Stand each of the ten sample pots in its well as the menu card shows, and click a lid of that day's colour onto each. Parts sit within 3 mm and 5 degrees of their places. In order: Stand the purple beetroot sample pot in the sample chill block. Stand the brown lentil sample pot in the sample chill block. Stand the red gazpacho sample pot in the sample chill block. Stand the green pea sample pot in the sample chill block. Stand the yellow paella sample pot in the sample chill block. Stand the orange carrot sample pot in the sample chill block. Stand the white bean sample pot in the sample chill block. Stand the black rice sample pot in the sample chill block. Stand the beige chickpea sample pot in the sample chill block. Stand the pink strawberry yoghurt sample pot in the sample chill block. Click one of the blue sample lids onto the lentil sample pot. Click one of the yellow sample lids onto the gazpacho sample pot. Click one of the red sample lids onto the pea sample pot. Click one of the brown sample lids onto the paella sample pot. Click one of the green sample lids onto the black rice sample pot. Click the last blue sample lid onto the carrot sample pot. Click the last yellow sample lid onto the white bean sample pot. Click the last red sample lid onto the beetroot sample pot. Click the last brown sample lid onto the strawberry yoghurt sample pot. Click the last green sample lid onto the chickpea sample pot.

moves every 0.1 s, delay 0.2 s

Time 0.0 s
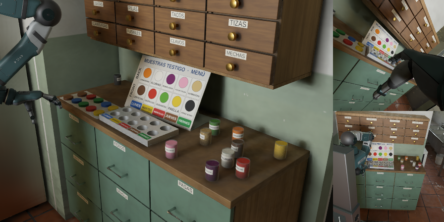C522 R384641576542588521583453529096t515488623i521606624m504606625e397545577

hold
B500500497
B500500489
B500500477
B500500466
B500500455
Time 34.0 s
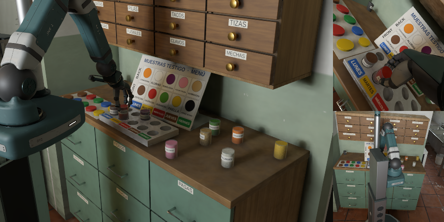C522 R456647609500600501548499588037t515521624i522573625m504574625e424519541

R500510500t501513497i499491498m500496499
R500506500t500499500i500499500m500499500
Rt500498500i500502500m500502500
Rt500497500i500504500m500504500
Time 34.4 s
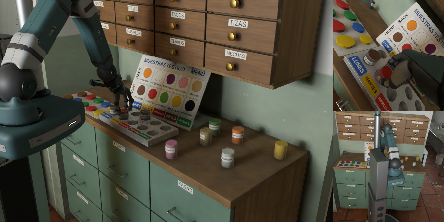C522 R456652609500600501548499588038t515521624i522574625m504574625e425522544

Rt500494500i500506500m500506500
Rt500495500
Rt500498500i499501500m500501500
R500495499
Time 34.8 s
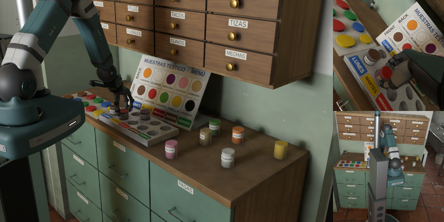C522 R456652609500600501548499588049t515515624i522579625m504579625e425522544

R501486499
R507478498501503501500t500498500i500502500m500502500
R515475496503508502500
R525478493504512503500
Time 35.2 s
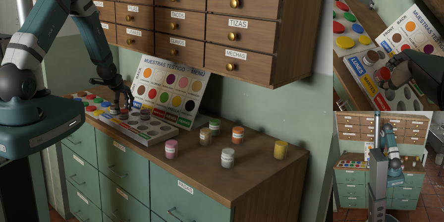C522 R456648609500600501548499588050t515514624i521579625m504579625e425521543

R533484490506515504500
R537490489507517504500
R539494488507517504500
R540497488507517503500
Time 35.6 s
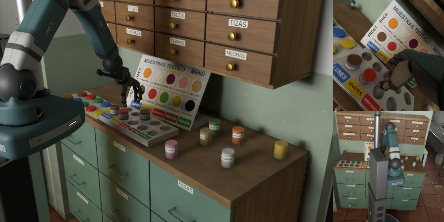C522 R467640606496600508564496577053t515513624i521581625m504581625e426516537

R540499487508517503500
R540500487508517503500
R541500487508517503500
R542501487509516503500
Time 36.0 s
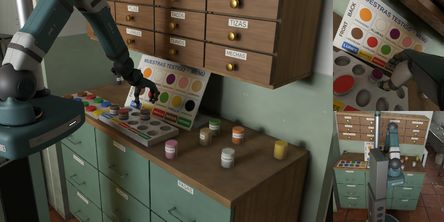C522 R482639602494598521581493559054t515513624i521581625m504581625e432517534

R542501486509516503500
R542501486509516503500
R542501486510516503500
R543502486510516502500
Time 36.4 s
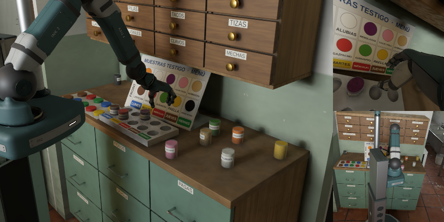C522 R499639598495594534593491537054t515513624i521581625m504581625e439521532

R543503485510516502500
R544503485511516502500
R545503485511516502500
R545504485511515502500
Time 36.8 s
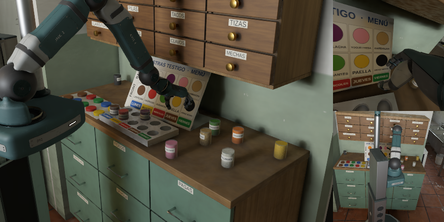C522 R517640593501588547599492514054t515512624i521581625m504581625e447525530

R545504485511515502500
R546506485512515502500
R546508485513515501500
R541510486511513501500
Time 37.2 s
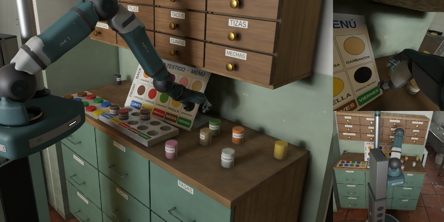C522 R535641589509580560599495491054t515512624i521581625m504581625e455532529

R533510488509510501500
R521507492506506500500
R510503495
hold
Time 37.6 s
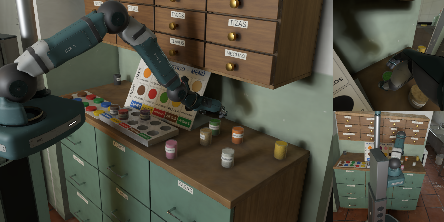C522 R551645585518570569597500474054t515512624i521581625m504581625e463542527

R500500498
R500500499500500500500
R500505499
R499514499
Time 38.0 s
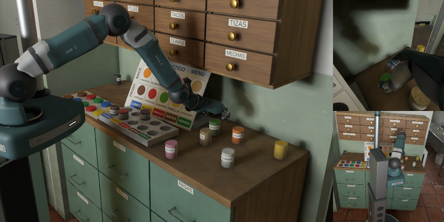C522 R552645584520570569596500473054t515512624i521581625m504581625e464544527

R499521499
R500520500
R500515500t500512500i500488500m500489500
R500508500
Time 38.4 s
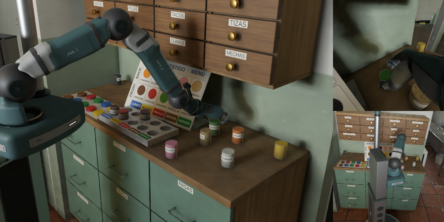C522 R552651584520570569596500473054t515512624i521581625m504581625e465547527

R500504500t500504500i500498500m500499500
Rt501514497i500493498m500500499
Rt502528492i499484496m500494498
Rt503535488i499477493m500489497
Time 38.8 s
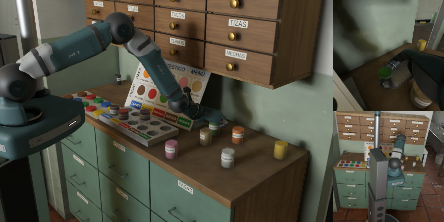C522 R552655584520569569596500473041t515519625i521575626m504575625e467550528

R500500499
R499495499t503535488i499474493m501487497
R498485499
R491475500t503534488i499475493m501488497
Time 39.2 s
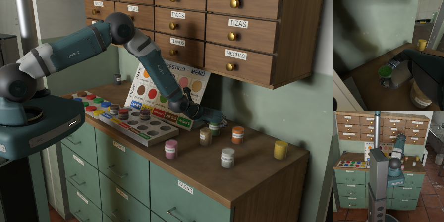C522 R552655584520570569596500473037t515522624i521574625m504574624e467550528

R478471499500498500500t503532489i499478493m500490497
R464474500500497500500t503529491i499480495
R452481500500496500500t503527492i499481495m500491498
R445488502500495500500t502526493i500482496m501492498
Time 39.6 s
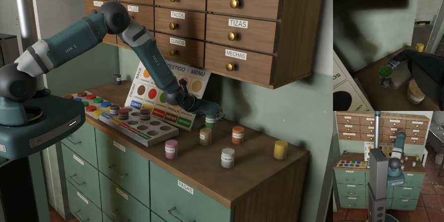C522 R546645583519569569597500474037t515521624i521574625m504574625e463542527

R441493504500494500500t502525493
R440497507500493500500t502524494i500483496
R440500509500492501500m500493498
R440501510500492501500t502524494i499484496
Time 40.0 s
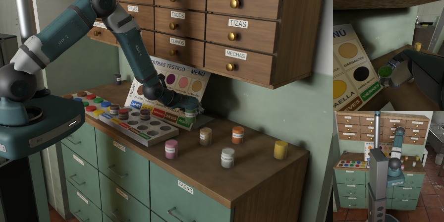C522 R524640584514569571598499481038t515521624i522574625m504574625e454530527

R440502510500491500500
R440503511500491500500
R440504512500490501500t503526493i499483496m500492498
R441506514500489501500
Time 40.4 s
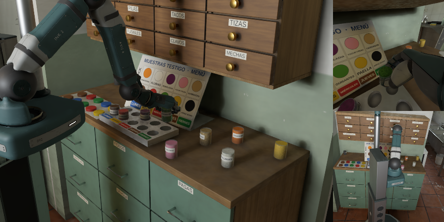C522 R500641586506570571600499492038t514521624i522574625m504574625e446524530

R442509517500489500500t503527492i499482495
R449511517500489500500
R460510516500491501500
R473507512501494501500
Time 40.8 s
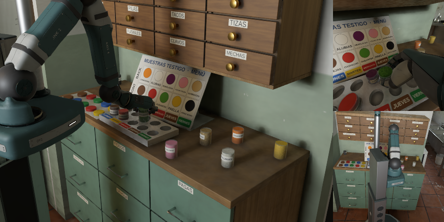C522 R477644592495570571600499507038t514521624i522573625m504574625e439523535

R486503507
hold
hold
hold
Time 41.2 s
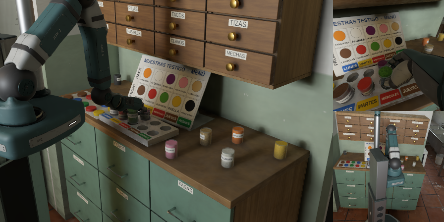C522 R467646595490569571599500514038t515521624i522573625m504574625e436525541

Rt504528492m501491497
R500500500
R500501500498499500500
R500503500497499501500
R500507500
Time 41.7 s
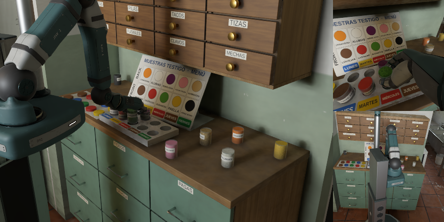C522 R467646596490569571599500514038t515521624i522573625m504574625e436525541

R500511499
R500513499
R500512500t502521495i499486497m500494499
R500508500t501507499i499495500m500498500
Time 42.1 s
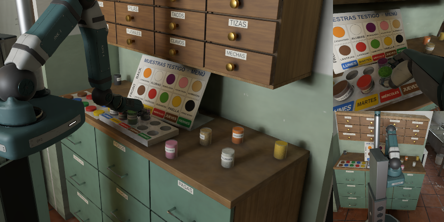C522 R467649596489571569599501515038t515521624i522573625m505573625e437527542

Rt500499500i500501500m500501500
Rt500497500i500503500m500503500
Rt500496500i500505500m500505500
Rt500495500i500505500m500505500
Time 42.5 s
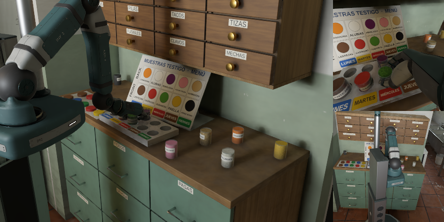C522 R467653596489571570599501515040t515519625i522575626m504574625e438530544

Ri500502500m500502500
R500499500t500499500
R500490500
R501480499
